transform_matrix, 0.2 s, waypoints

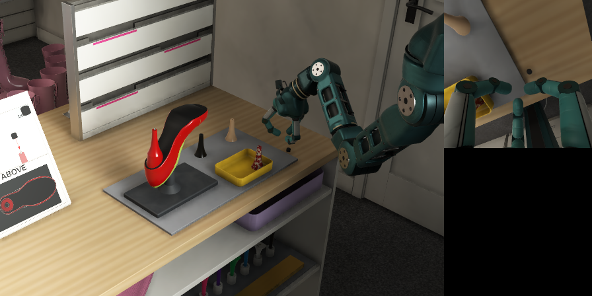R 484 -328 963, 10 -8 -99, -96 -27 -8, 24, tips 0 -21 137, 17 10 136, -18 10 137. Base. Camera -67 1321 1955, 35 -78 -52, -90 -44 5
matrix: 0.261 -0.960 0.104 0.484 -0.960 -0.270 -0.079 -0.328 0.104 -0.079 -0.991 0.963; gripper: 0.024; thumb: 0.000 -0.021 0.137; index: 0.017 0.010 0.136; middle: -0.018 0.010 0.137
base: 0.000 0.000 0.000

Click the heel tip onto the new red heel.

matrix: 0.236 -0.971 0.020 0.480 -0.971 -0.237 -0.019 -0.353 0.024 -0.015 -1.000 0.937; index: 0.017 0.010 0.137
